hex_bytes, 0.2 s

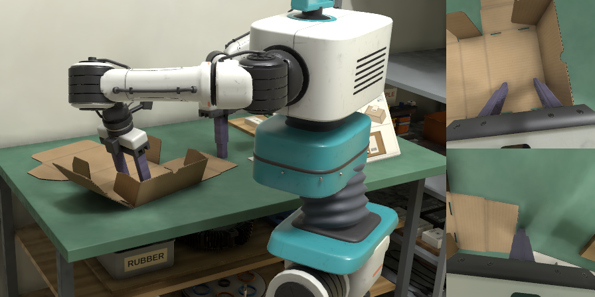R 27 694 1836, 8 99 -7, 67 0 75, 0. L -185 690 1579, 20 95 23, 74 0 -67, 69. Base. Camera 707, 1 35 94, 100 -4 0

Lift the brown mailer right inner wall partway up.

80B7D47F2800800800FF6800800800800800800750800800800
